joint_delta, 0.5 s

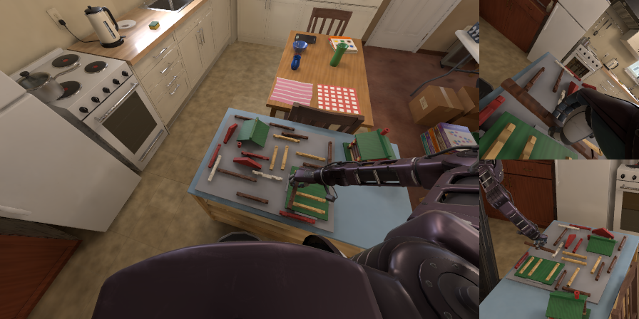R joints 77 64 -138 97 -1 9 56, 359 -261 938, 1 1 -100, 46 89 1, 13, tips 12 27 104, 20 53 105, 5 53 105, -9 36 47, -18 35 42. Torso joints 882. Base. Head -2 60. Camera 117 -6 1587, 50 -2 -86, -4 -100 0

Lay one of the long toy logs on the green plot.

R335418626236470683458487t502515494i499493498m500493497r500500500l500500500 T499 B500500500
